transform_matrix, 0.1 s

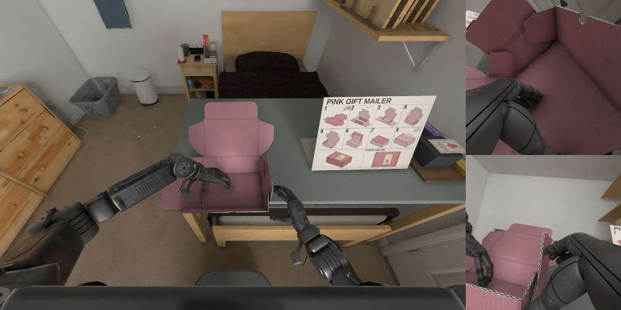R 351 -134 890, 56 62 -55, 75 -8 66, 81, tips 13 -11 103, 17 89 104, 3 90 105, -10 90 102, -24 88 86. L 446 66 813, 1 -3 -100, -17 98 -3, 81, tips 13 10 102, 18 -89 104, 3 -90 105, -11 -91 102, -23 -88 86. Base. Head 0 52. Camera 124 -1 1436, 62 0 -79, 0 -100 0
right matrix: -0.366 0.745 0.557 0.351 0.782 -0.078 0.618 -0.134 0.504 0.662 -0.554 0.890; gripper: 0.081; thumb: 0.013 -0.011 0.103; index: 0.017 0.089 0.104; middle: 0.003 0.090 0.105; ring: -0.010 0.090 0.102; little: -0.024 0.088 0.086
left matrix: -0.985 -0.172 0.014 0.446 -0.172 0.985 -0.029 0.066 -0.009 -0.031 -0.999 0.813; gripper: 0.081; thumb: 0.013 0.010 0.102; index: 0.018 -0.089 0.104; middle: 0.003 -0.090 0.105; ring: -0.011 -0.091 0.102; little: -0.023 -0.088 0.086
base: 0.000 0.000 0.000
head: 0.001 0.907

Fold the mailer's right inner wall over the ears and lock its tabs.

right matrix: -0.261 0.710 0.654 0.362 0.830 -0.180 0.527 -0.125 0.492 0.681 -0.542 0.888; index: 0.018 0.088 0.105; middle: 0.003 0.089 0.105
left matrix: -0.985 -0.174 0.000 0.444 -0.174 0.985 -0.011 0.068 0.002 -0.011 -1.000 0.803; gripper: 0.072; thumb: 0.016 0.006 0.103; index: 0.018 -0.090 0.104; middle: 0.004 -0.081 0.108; ring: -0.011 -0.090 0.102
